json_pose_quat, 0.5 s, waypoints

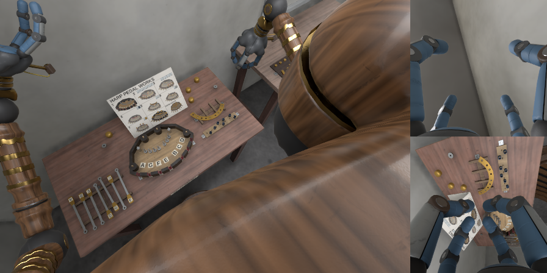R 549 -586 439, 18 22 -96, -51 85 10, 28, tips 0 -24 179, 24 0 179, 0 24 179, -24 0 179. L 753 84 877, 41 -67 62, 62 -30 -73, 140, tips 0 80 179, 80 0 179, 0 -80 179, -80 0 179. Base. Head -36 67. Camera 84 -37 1157, 31 -23 -92, -58 -81 0
{"right": {"position": [0.549, -0.586, 0.439], "rotation": [0.117, -0.257, 0.956, 0.081], "gripper": 0.028, "thumb": [0.000, -0.024, 0.179], "index": [0.024, 0.000, 0.179], "middle": [0.000, 0.024, 0.179], "ring": [-0.024, 0.000, 0.179]}, "left": {"position": [0.753, 0.084, 0.877], "rotation": [0.404, -0.040, 0.433, -0.805], "gripper": 0.140, "thumb": [0.000, 0.080, 0.179], "index": [0.080, 0.000, 0.179], "middle": [0.000, -0.080, 0.179], "ring": [-0.080, 0.000, 0.179]}, "base": [0.000, 0.000, 0.000], "head": [-0.624, 1.168]}

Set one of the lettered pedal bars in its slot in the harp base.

{"right": {"position": [0.514, -0.575, 0.448], "rotation": [0.027, 0.002, 0.999, 0.042], "gripper": 0.029, "middle": [0.000, 0.025, 0.179]}, "left": {"position": [0.666, 0.114, 0.811], "rotation": [0.293, 0.110, 0.605, -0.732], "index": [0.081, 0.000, 0.179], "middle": [0.000, -0.081, 0.179], "ring": [-0.081, 0.000, 0.179]}}
